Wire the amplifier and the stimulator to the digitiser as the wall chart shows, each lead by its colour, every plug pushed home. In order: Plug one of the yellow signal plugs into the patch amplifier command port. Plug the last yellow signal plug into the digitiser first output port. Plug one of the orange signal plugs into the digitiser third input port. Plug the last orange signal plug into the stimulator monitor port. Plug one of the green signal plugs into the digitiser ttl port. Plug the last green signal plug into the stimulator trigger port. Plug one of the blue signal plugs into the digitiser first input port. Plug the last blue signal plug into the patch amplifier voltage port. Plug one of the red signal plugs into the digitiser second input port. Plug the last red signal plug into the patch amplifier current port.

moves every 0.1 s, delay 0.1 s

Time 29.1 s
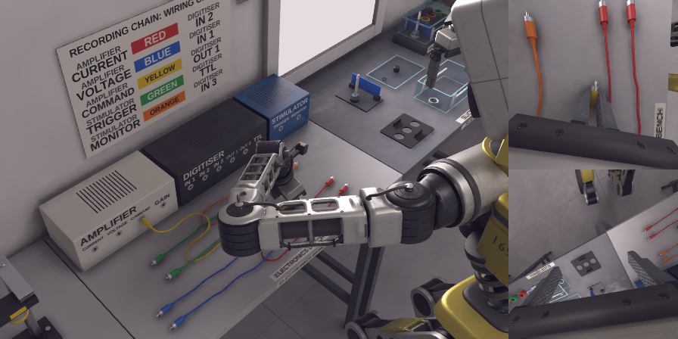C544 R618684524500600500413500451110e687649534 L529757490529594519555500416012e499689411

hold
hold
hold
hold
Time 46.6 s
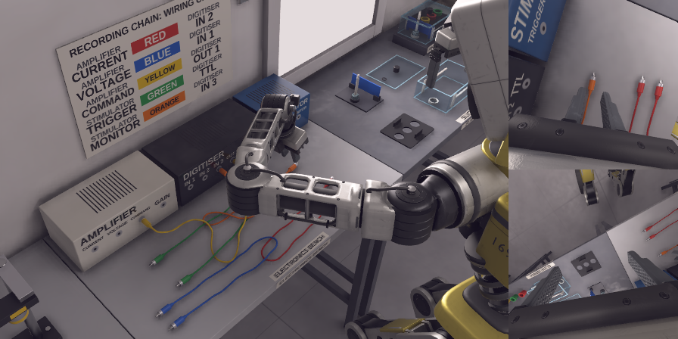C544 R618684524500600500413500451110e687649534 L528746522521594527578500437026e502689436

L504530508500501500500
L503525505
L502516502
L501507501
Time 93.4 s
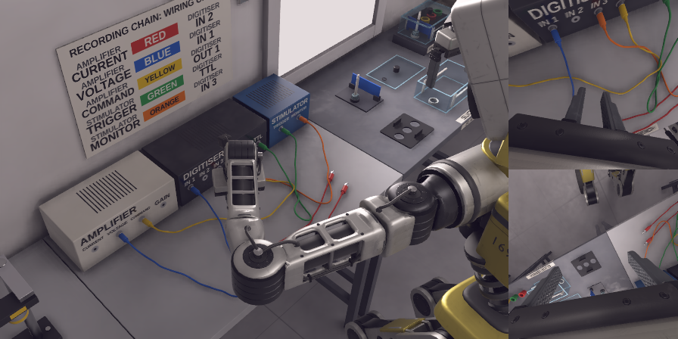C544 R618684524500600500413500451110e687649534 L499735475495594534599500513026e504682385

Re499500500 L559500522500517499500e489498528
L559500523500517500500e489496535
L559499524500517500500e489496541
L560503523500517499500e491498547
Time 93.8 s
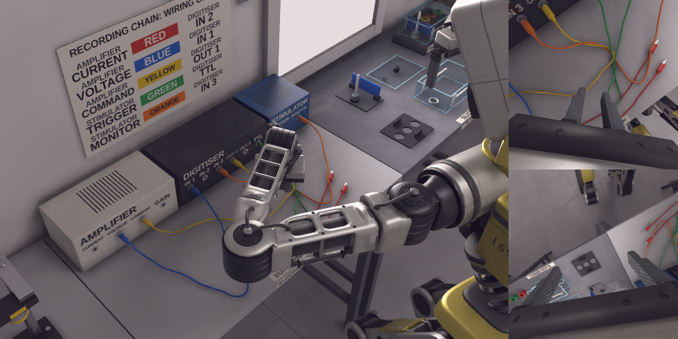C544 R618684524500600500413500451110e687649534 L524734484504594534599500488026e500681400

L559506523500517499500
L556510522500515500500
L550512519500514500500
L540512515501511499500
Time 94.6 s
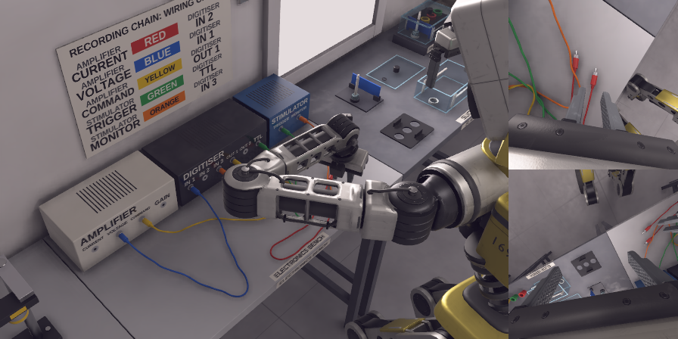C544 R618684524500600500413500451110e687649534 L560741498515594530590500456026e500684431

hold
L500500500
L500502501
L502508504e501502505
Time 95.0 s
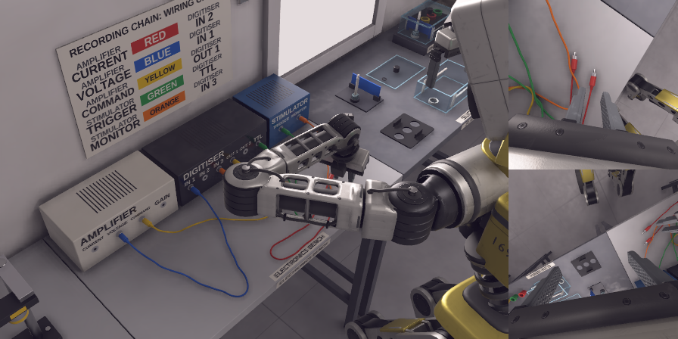C544 R618684524500600500413500451110e687649534 L560741498515594530590500456026e500684431

L503517508e502506509
L505525511501499500500e504510513
L505531512
L504528509
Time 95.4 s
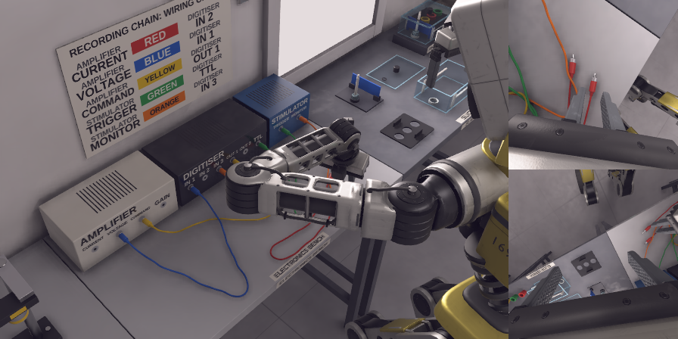C544 R618684524500600500413500451110e687649534 L562750502515594531590500456026e502688437

L502521505
L501511501
L500504500
hold
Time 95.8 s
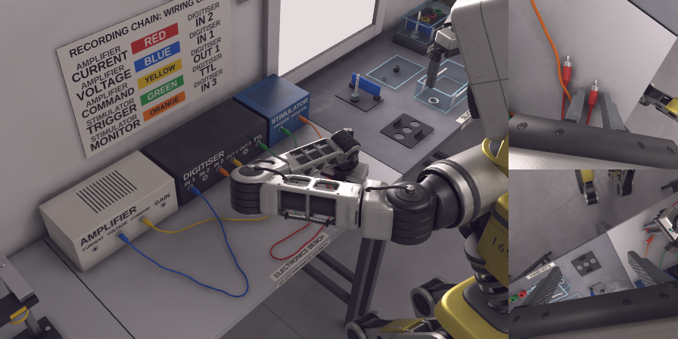C544 R618684524500600500413500451110e687649534 L562757504515594531590500456026e502692438

hold
L500500500500500500473
hold
hold
hold
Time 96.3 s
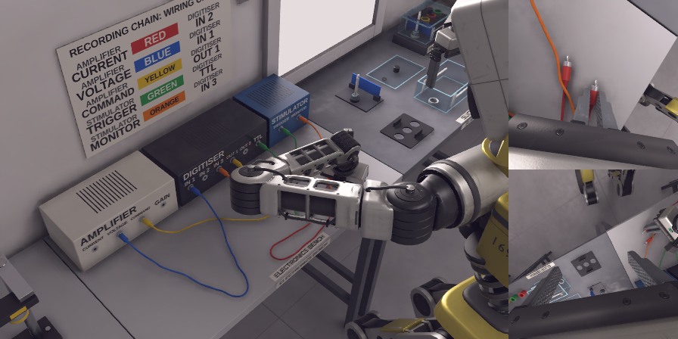C544 R618684524500600500413500451110e687649534 L562757504515594531590500456012e502692438

hold
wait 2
L496489500500497500500
L491477499500493500500
L481466497500488500500
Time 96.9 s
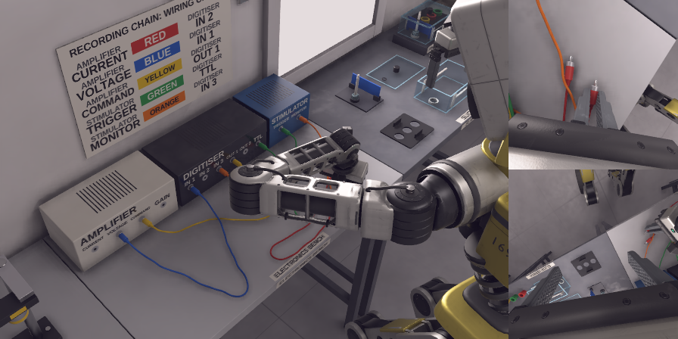C544 R618684524500600500413500451110e687649534 L561752504513594532592500461012e502690437

L470461494499483500500
Re501500500 L456465491499477500500e492480467
L444475489500474500500e493486460
L437485488500473500500e496493457
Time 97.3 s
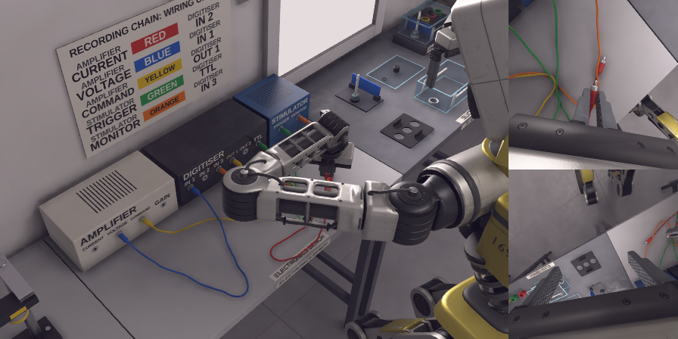C544 R618684524500600500413500451110e687649534 L543738500503594535600500491012e498682423

L433491487499472500500e499496462
L432496487499472500500
L432499486500473500500
L433504487500473501500
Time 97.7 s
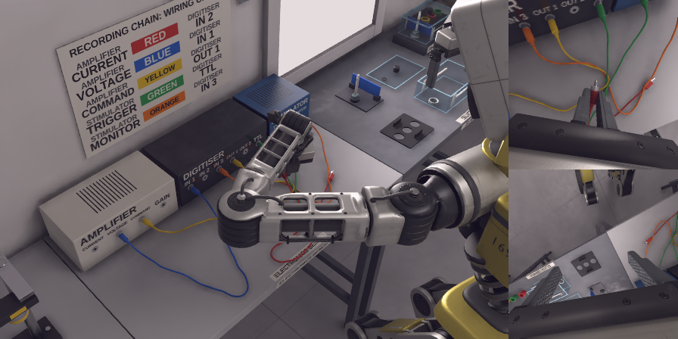C544 R618684524500600500413500451110e687649534 L514736494490594532595499532012e498682407

L435509489500473501500
L442516493500475501500
L451521496500479500500
L464521498500484501500
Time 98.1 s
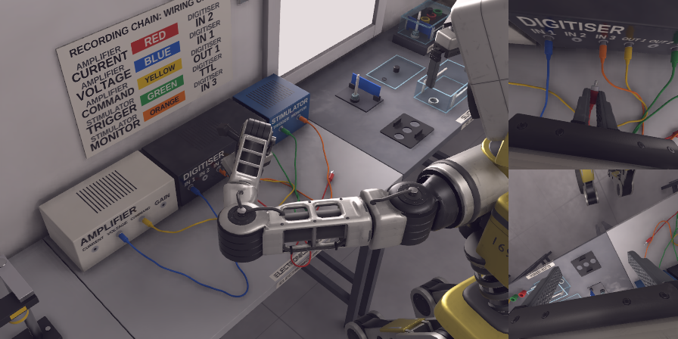C544 R618684524500600500413500451110e687649534 L489742491479594526577499564012e499684404

L476517500500489501500
L489509501
L497503501500499500500
hold
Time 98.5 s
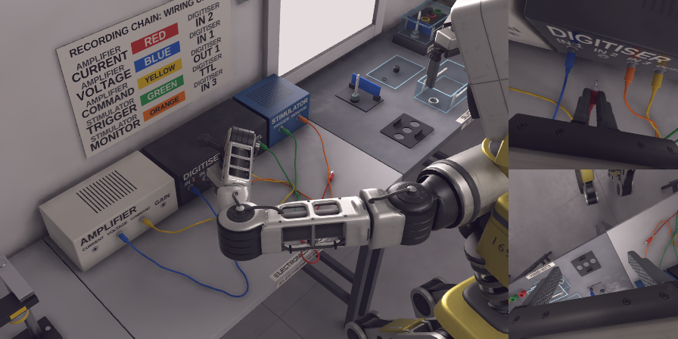C544 R618684524500600500413500451110e687649534 L482746491476594524570500571012e499685406

hold
hold
hold
hold
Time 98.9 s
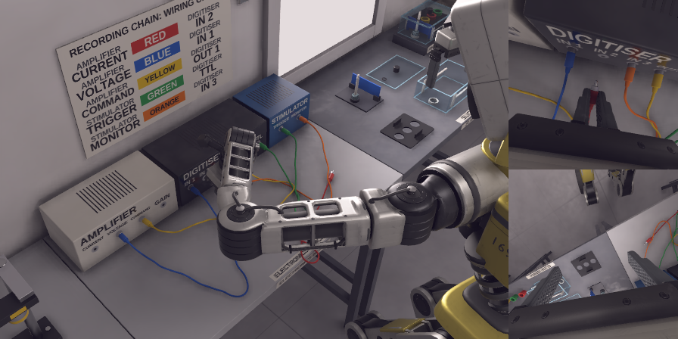C544 R618684524500600500413500451110e687649534 L482747491476594524570500571012e499685406

L501500501
hold
hold
hold
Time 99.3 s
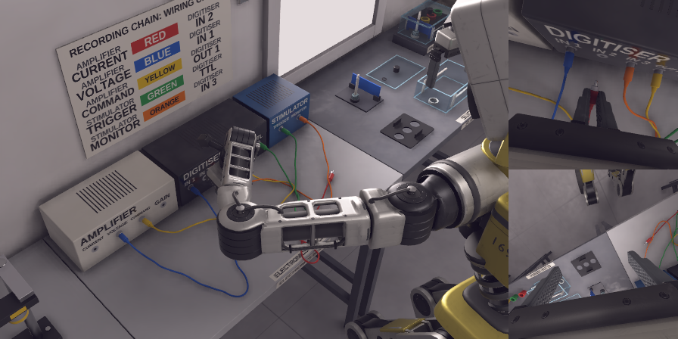C544 R618684524500600500413500451110e687649534 L482747491476594524570500571012e499685406

L495499505e499496506
L489498510
L487498513
L487500513500500501500
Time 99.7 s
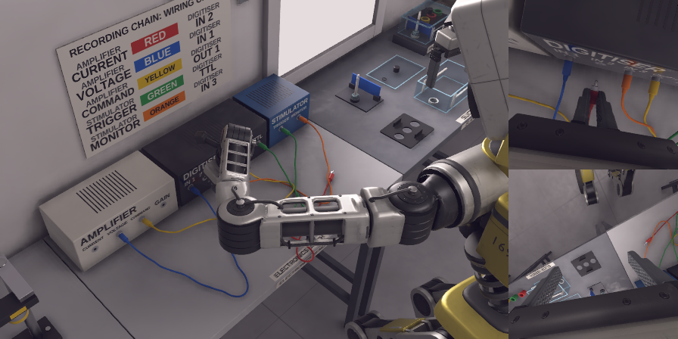C544 R618684524500600500413500451110e687649534 L479746494476594524570500571012e498684410

L489500511
L492500508
L493500506
L494500505
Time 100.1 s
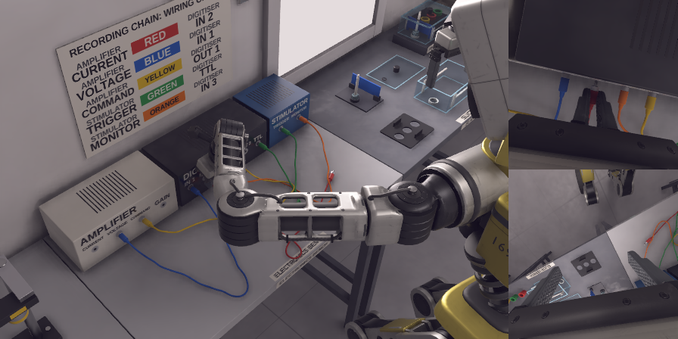C544 R618684524500600500413500451110e687649534 L475746498476594524570500571012e498684414

L493500506
L491500508
hold
hold
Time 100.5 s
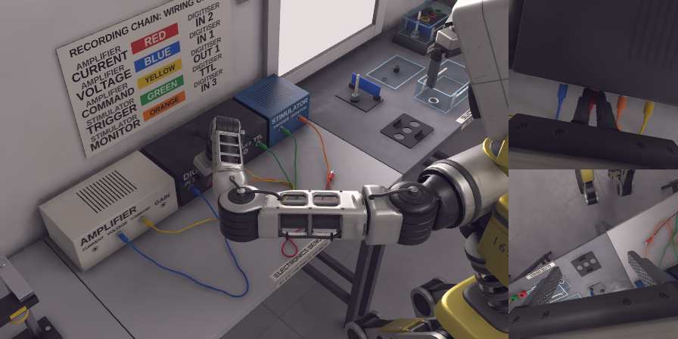C544 R619684523500600500413500451110e687649534 L474746500476594523570500571012e498685417

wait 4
L497500502
L500500499
hold
hold
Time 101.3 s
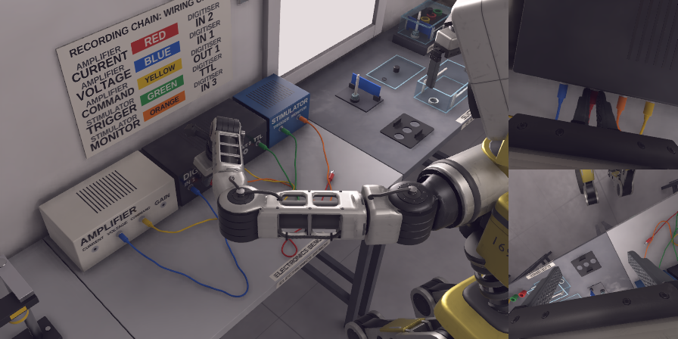C544 R618684524500600500413500451110e687649534 L474746500475594524570500571012e498685416

hold
hold
hold
L500500499500500500515
hold
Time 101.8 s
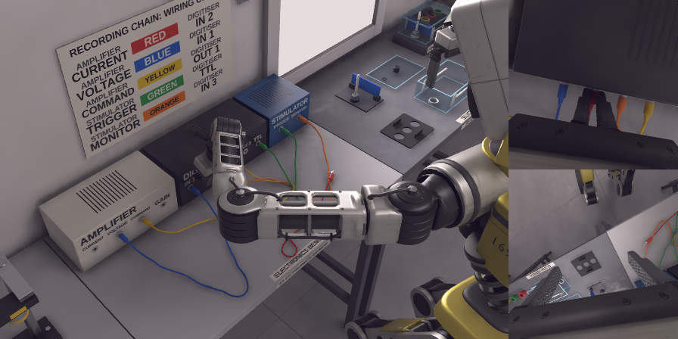C544 R618684524500600500413500451110e687649534 L474746499475594524570500571020e498685415

hold
hold
L502494498
L505485495
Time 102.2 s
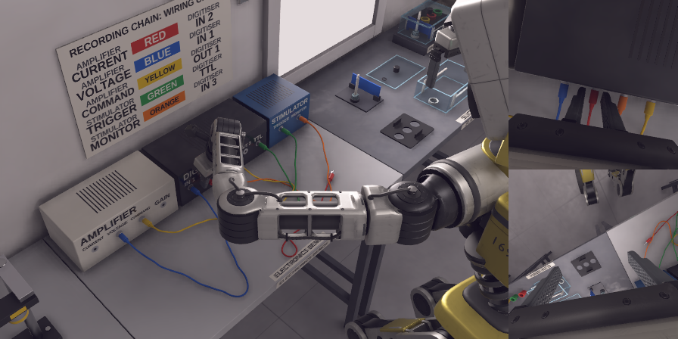C544 R618684524500600500413500451110e687649534 L474745499475594524570500571027e498684415

L515477494500503500500
L529474496500509500500
L542479500500515500500
L551488505500520499500
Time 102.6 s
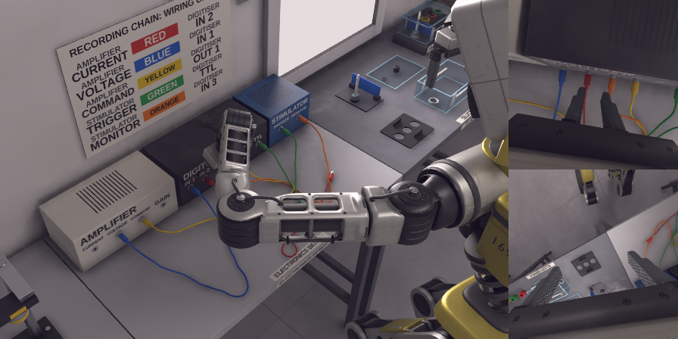C544 R618684524500600500413500451110e687649534 L486735497478594527579500562027e498682410

L556496509499524499500
Re500501500 L559499511499526500500e500496510
L561500512500526500500
L562500512500527499500
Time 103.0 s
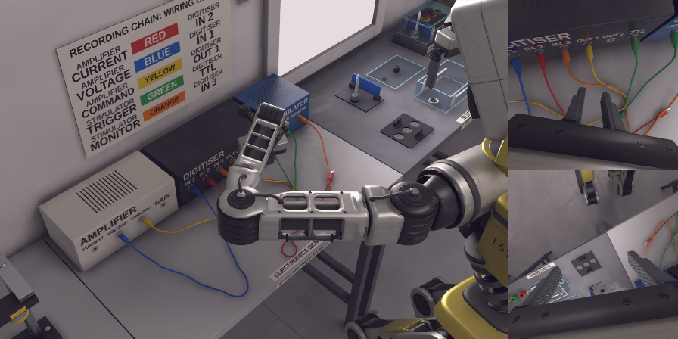C544 R618684524500600500413500451110e687649534 L511734502489594533596501529027e498681414

L563503512500528499500
L563506512500528499500
L560509511500526499500e503502531
L555512510500524500500e505502533
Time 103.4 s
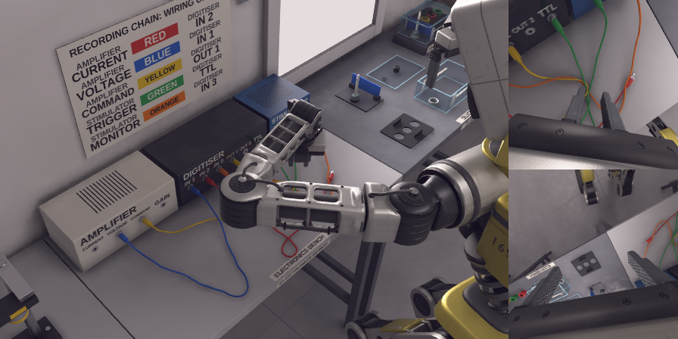C544 R618684524500600500413500451110e687649534 L537736507504594534599500489027e499682426

L545513508500520500500e505503528
L533511506500514499500
L519506504500508499500
hold
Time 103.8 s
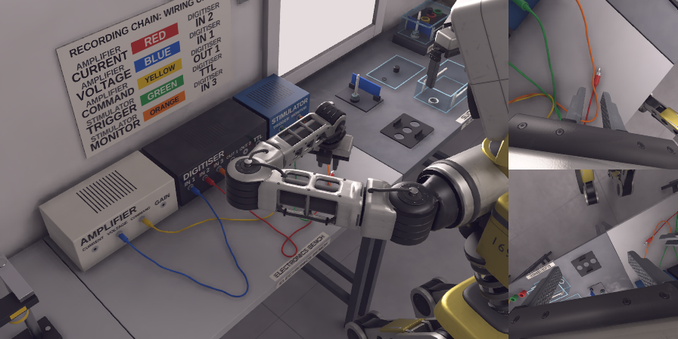C544 R618684524500600500413500451110e687649534 L552741509511594532594500467027e501683435

L501501500
L500500500500500500500
L500500500
L502501504500501500496
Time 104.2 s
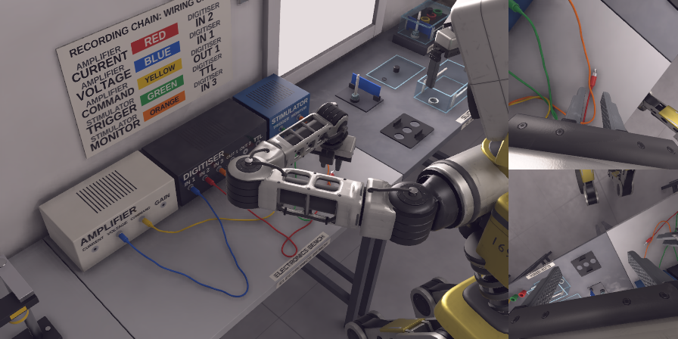C544 R618684524500600500413500451110e687649534 L553741509512594532594500466027e501683436

L505503510501501500500
L510506518501501500500
L516510525500502500500
L518514527
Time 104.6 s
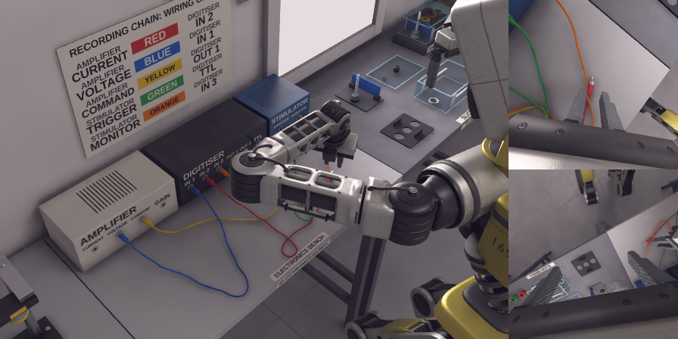C544 R618684524500600500413500451110e687649534 L557744516513594532593500464023e504685444

L515518524
L510520516
L505521509
L501519503
